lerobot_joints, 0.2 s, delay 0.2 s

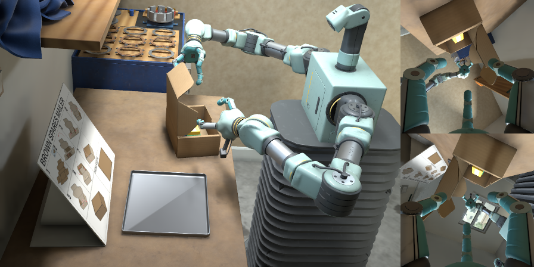R joints 71 61 -58 90 -62 82 4, 507 -213 1035, 6 94 -34, -100 7 2, 86, tips 0 -51 147, 45 25 147, -45 24 147. L joints 88 70 -83 131 -82 29 71, 445 121 1033, 38 -86 -34, 91 41 -3, 87, tips 0 52 147, 45 -25 147, -45 -24 147. Torso joints 271. Base. Camera 618 1448 1787, -8 -85 -52, -100 5 8
{"right_j1.pos": 71.1, "right_j2.pos": 61.0, "right_j3.pos": -57.5, "right_j4.pos": 90.4, "right_j5.pos": -61.8, "right_j6.pos": 82.3, "right_j7.pos": 3.9, "right_grip.pos": 61, "right_thumb_x.pos": 0.0, "right_thumb_y.pos": -51.0, "right_thumb_z.pos": 146.5, "right_index_x.pos": 44.6, "right_index_y.pos": 25.2, "right_index_z.pos": 146.7, "right_middle_x.pos": -44.6, "right_middle_y.pos": 24.4, "right_middle_z.pos": 146.7, "left_j1.pos": 87.9, "left_j2.pos": 70.4, "left_j3.pos": -83.0, "left_j4.pos": 130.9, "left_j5.pos": -81.6, "left_j6.pos": 28.9, "left_j7.pos": 70.6, "left_grip.pos": 62, "left_thumb_x.pos": 0.0, "left_thumb_y.pos": 51.8, "left_thumb_z.pos": 146.5, "left_index_x.pos": 45.3, "left_index_y.pos": -25.4, "left_index_z.pos": 147.1, "left_middle_x.pos": -45.2, "left_middle_y.pos": -24.4, "left_middle_z.pos": 146.6, "t1.pos": 271.4, "forward.pos": 0.0, "left.pos": 0.0, "turn_left.pos": 0.0}

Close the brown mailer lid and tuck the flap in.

{"right_j1.pos": 79.2, "right_j2.pos": 53.9, "right_j3.pos": -62.5, "right_j4.pos": 77.5, "right_j5.pos": -68.3, "right_j6.pos": 93.0, "right_j7.pos": 5.3, "right_grip.pos": 59, "right_thumb_x.pos": 0.0, "right_thumb_y.pos": -49.4, "right_thumb_z.pos": 146.3, "right_index_x.pos": 43.5, "right_index_y.pos": 24.1, "right_index_z.pos": 146.7, "right_middle_x.pos": -43.6, "right_middle_y.pos": 24.4, "right_middle_z.pos": 146.7, "left_j1.pos": 88.6, "left_j2.pos": 66.2, "left_j3.pos": -80.4, "left_j4.pos": 118.3, "left_j5.pos": -66.1, "left_j6.pos": 41.8, "left_j7.pos": 55.4, "left_grip.pos": 58, "left_thumb_x.pos": 0.0, "left_thumb_y.pos": 50.3, "left_thumb_z.pos": 146.1, "left_index_x.pos": 42.8, "left_index_y.pos": -24.4, "left_index_z.pos": 146.1, "left_middle_x.pos": -43.7, "left_middle_y.pos": -24.3, "left_middle_z.pos": 146.7, "t1.pos": 274.4, "forward.pos": 0.0, "left.pos": -0.1, "turn_left.pos": 0.0}
